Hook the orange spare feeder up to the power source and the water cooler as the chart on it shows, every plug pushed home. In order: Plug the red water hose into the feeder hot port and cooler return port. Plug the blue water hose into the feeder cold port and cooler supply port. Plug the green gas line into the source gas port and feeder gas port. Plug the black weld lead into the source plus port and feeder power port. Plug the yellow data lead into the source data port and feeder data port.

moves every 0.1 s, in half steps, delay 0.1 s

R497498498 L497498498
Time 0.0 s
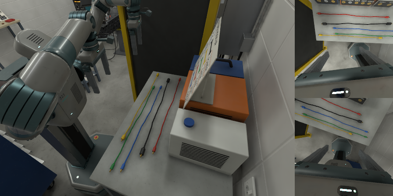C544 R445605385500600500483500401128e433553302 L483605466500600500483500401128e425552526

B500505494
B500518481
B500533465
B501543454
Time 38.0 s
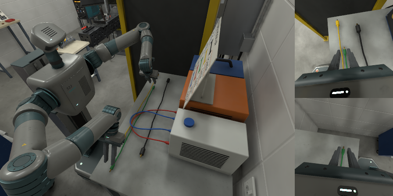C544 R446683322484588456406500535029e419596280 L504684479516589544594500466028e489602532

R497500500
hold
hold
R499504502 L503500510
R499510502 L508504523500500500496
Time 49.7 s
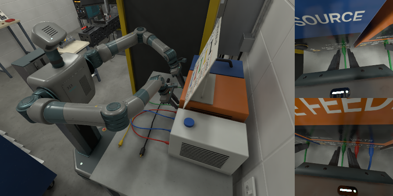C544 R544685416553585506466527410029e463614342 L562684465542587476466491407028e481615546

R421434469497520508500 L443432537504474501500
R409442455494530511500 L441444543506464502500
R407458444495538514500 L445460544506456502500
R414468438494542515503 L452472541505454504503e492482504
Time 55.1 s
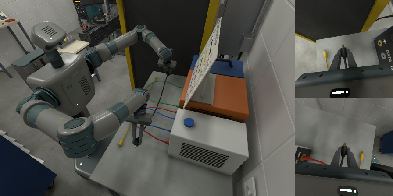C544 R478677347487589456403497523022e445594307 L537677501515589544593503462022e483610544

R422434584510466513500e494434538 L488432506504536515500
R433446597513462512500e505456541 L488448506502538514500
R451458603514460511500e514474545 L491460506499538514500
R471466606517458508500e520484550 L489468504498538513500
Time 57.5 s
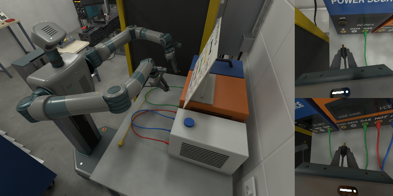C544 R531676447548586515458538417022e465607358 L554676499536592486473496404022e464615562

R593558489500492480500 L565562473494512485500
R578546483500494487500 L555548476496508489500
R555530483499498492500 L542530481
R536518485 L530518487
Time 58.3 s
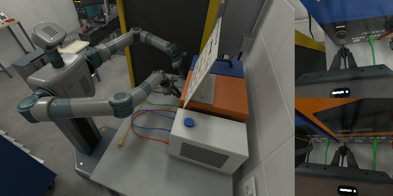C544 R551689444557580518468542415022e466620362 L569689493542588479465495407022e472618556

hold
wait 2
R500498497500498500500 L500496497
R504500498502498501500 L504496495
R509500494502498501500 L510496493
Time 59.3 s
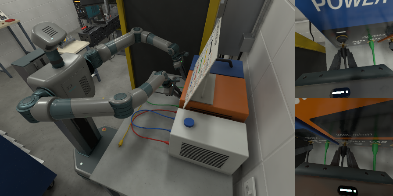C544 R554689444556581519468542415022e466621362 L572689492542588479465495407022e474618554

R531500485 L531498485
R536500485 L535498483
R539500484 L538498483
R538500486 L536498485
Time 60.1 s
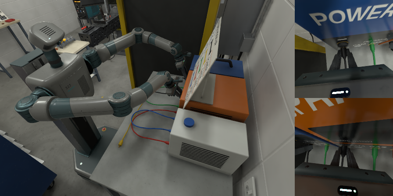C544 R557689442555581519468541415022e466623365 L575689491540589480465495407022e478618550

R489498502 L490496500
R490498500 L491496498
hold
L492496497
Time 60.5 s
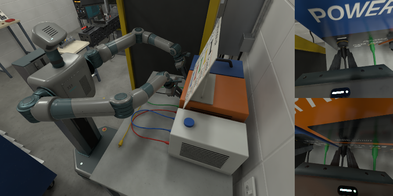C544 R557689442557580519469542415022e466622363 L575689491542589480465495407022e477618552

hold
hold
R494494498500500500500 L496494499500500500500 B500500500
hold
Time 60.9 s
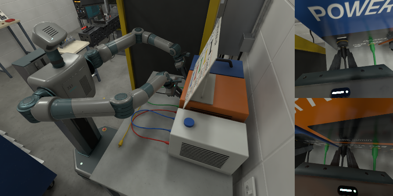C544 R557689442557580519469542415022e466622363 L575689491542588479465495406022e476618553

hold
hold
R494496498500500500510 L496496499500500500510
hold
L496496499
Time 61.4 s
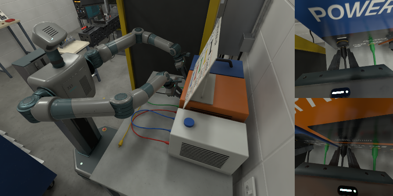C544 R557689442556580519469542415032e466622363 L575689491542588479465495407032e476618552

hold
R493494500 L494492501
R480480497 L484478505
R462462491500502500500 L467458511498498499500
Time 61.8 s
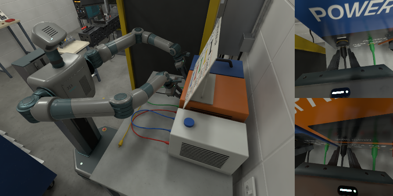C544 R556689442556580519469542415032e466621363 L575689491542588479465495407032e476618553

R442446481498506503500 L450438517500492500500
R421438472495512506500 L432428524501484498500
R402440457494520511500 L416434530503472500500
R388450447492528514500 L409446532503462500500
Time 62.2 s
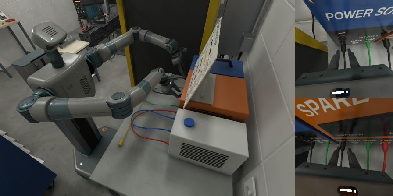C544 R548681440556581516465541416032e466614356 L567680494543588481469495405032e470617558

R380460436491536518500 L407460531502456501500
R380470431490540520500 L414472528502454501500
R380478426489542522500 L421480526503454502500
R384482421490542520500 L427486525503454502500
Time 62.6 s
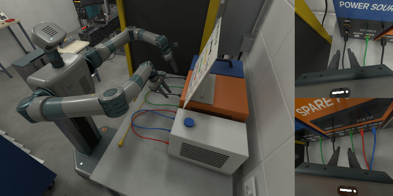C544 R528673429550586502446533423032e463602349 L551672500547588493494496400032e460618565

R389486418488544519500 L432490522502454504500
R393490413488544519500 L436492520500452503500
R396492412490544517500 L438494519502452501500e502490497
R398494409491546516500 L441496519502454501500
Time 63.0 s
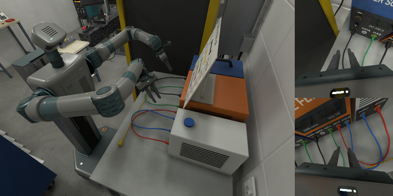C544 R508671415539591485424522438032e460595344 L539670504546589508523497403032e458618567

R399496408491546516500 L445496517503454502500
R403498406489546514500 L446498515503454502500
R404502404489546514500e482484457 L449500515502454501500
R406504402490546513500 L450502513502454501500
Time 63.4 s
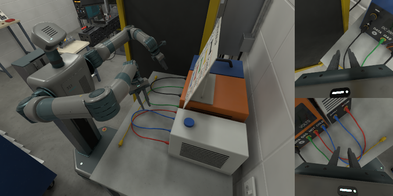C544 R490670399525592471409513461032e457591336 L529670508541589522550498413032e459617566

R407506401492546511500 L452506514502454501500
R407508401490546510500 L452508514502454501500
R410514400490548510500 L455512514502454501500
R411520402490548510500 L455516514502454501503
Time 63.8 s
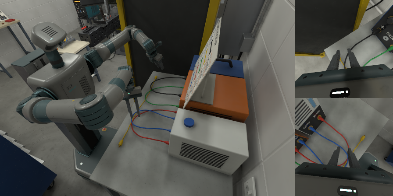C544 R474671381510592462401506487032e453589326 L521671510533589533573499431032e462616564

R413526403491546508500 L456522512502454501500
R419534408492542507500e470514436 L460530510502458501500
R434540421494536505500e475518444 L467538508502464501500
R451542441495526504500e484524458 L475540507500472500500
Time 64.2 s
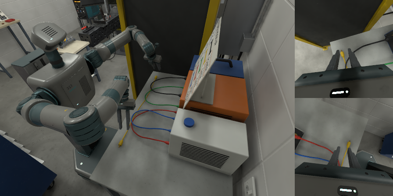C544 R459676364495590456401501515032e448591313 L513675513522588541589499454035e464616562

R470538463496518502500 L485540504500480500500
R483528480 L492530501
R492516491 L496516499500496500500
hold
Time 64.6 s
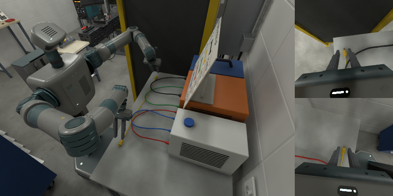C544 R453683356487589455404500528032e446595307 L510682514516588544595500467035e466618561

hold
hold
R497510500500502500500 L498512499500498500497
R498526503500504500500 L498526499
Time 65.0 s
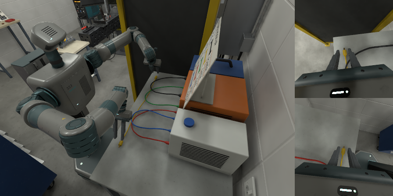C544 R453684356487588455404500528032e446596307 L510683514515588544595500468033e466618561

R498544503499504502500 L500546497e510506493
R496554502499504502500 L500554497500498500500e512508491
R497554500 L498554499e512510491
R496550499 L498548499e510510490
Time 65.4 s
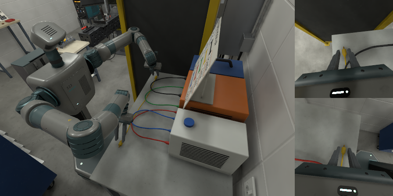C544 R453692356485588455405500531032e448600309 L511692513514588545595500469032e467619560

R497536500 L497536498500500500500
R496524499 L497522498
R498510499 L497510498
hold
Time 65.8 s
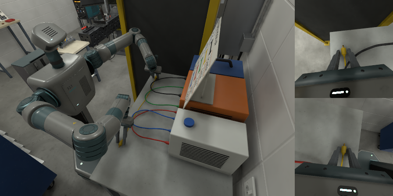C544 R453698356485588455405500531032e449606309 L511698513514588545595500470032e469621559

hold
R498500499500500500468 L498498499500500500468
hold
hold
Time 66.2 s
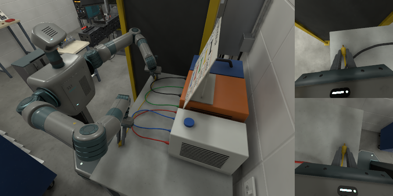C544 R453699356485588455405500531018e450607309 L511699513514588545595500470018e469621559

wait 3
R497480500 L497478500
R497458500 L497458500
R498428499502498501500 L498430499500502500500
R499408502503494502500 L500410497500506503500
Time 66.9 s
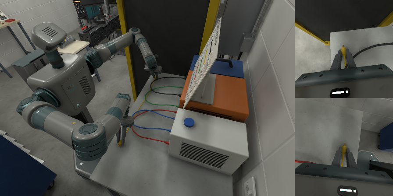C544 R453696356485588455405500531018e449605309 L511696513514588545595500470018e468620560

R505390506504486505500e478426499 L504392495502512507500
R511382516506478509500e478408516 L508384493506520509500
R517394530508470513500e483406530 L514396491506528512500
R521416543509462514500e493430537 L520416487505536514500
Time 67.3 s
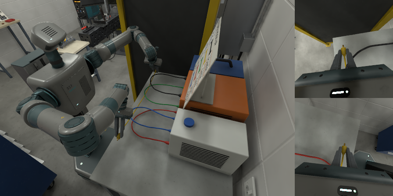C544 R454677358486589456403496523018e445592308 L511678513514589544593503463018e467616560

R522438554512458511500 L522436484502540514500
R523454562514458508500 L523450482499540514500
R524466572515458506500 L526462479498540513500
R526472579516458502500 L527470477499542512500
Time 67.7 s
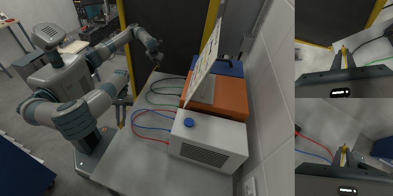C544 R458665367490591459401488498018e444582315 L516666510517589542581512442018e468611559

R530480587516456499500 L528476476496542509500
R536484592517456498500e525504546 L528480476494542508500
R544488595518458496500 L528482476492542507500
R550490597520458493500 L529486474492542507500
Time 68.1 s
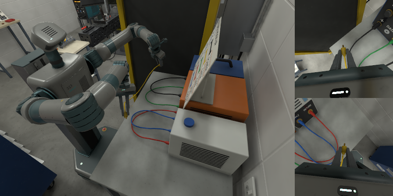C544 R464661382499594467405488470018e449582323 L521661506520592535562515423018e469610558

R559496599520460490500 L529490474491542506500
R569498601520460487500 L529494471491542506500
R579504601519460484500 L529496471490542503500
R588506603519460482500e525530546 L529500471489542502500
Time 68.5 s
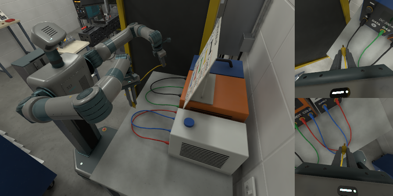C544 R475660400510597479416497447018e454585331 L527660502524594524539513409018e469610558

R594512598518462479500e524532545 L529504471489542502500e494502505
R601516592517464478500e523536542 L530508470487542500500
R607524584516466475500 L534512468487542498500
R610530577515468474500e527564535 L537518467486540495500
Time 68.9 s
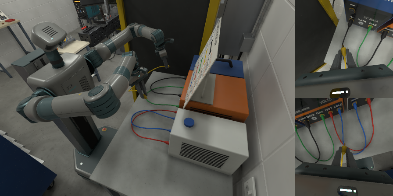C544 R492662419524597493431512428018e458591340 L533661497527596511513507401018e468610559

R614538565512472474500e524570528 L541530465488540493500
R616546551509474474500e521568526 L546540465487540490500
R618554535506478472500e518566523 L556556462485538486500
R616560521503480472500 L565570459485534484500
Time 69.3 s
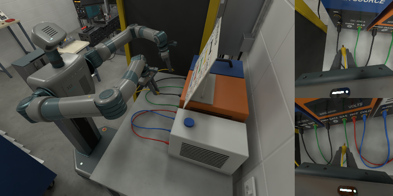C544 R513669431538592506448526418018e462601346 L540666491531595495488499401018e467613560

R614564505502484474500 L573578459487528480500
R608566493499486477500 L574578460490522480500
R594558485499492482500 L568568468492514484500
R576546482498496486500 L557552473494508488500
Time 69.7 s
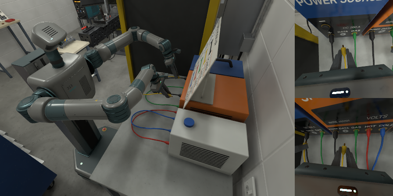C544 R533680434550586511462533414018e465612349 L553680484538591482469494405018e470618558

R556530482497498490500 L545534479
R536520485 L531520485
R518508489 L517508490500500497500
R506504492501500498500
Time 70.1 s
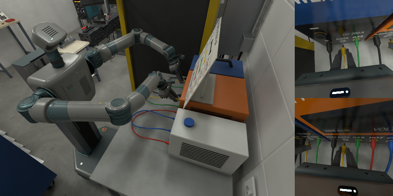C544 R545687432555583512467534412018e465618351 L563688480541588478465493407018e474620554

L498498499
hold
hold
R501500498 L501498496
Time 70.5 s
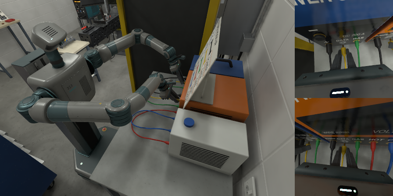C544 R546688431555582512467535412018e465619350 L564688479542588478465493407018e475620554

R507502498 L508500493e512490487
R511502496 L512498491e519494482
R515500494 L514496491e519498482
R517498490 L517496490e520500480
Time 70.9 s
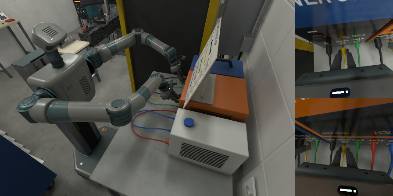C544 R548689431555583512467535412018e465620351 L565689479542588478465493407018e476619553

R520498490 L519498492
R521498488 L521498488
R528498486 L527498487
R531498485 L531498485
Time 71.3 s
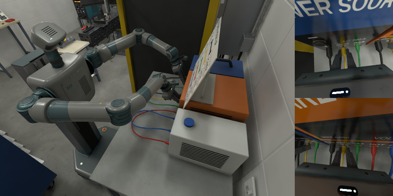C544 R551688430555583512467535412018e466620352 L568689478541588478465493407018e478619550

R538500483 L535498483
R534500485 L531498485500500497500
R528500489 L527498487
R518500493 L515498494
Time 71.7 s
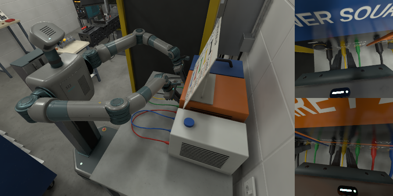C544 R552688429553584512467534412018e466622354 L570689477540589479465493407018e481619547

R505500496 L502498497
R496500499 L494498501
R490498500 L489498502
R491498498 L488498499
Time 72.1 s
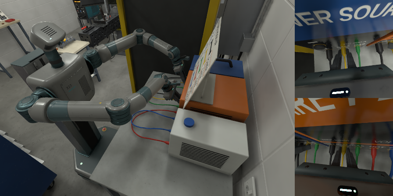C544 R552689429555583512467535412018e466621352 L570689477540589478465493407018e480619548

R491498498
hold
hold
R496496499500500500500 L496494499500500500500 B500500500
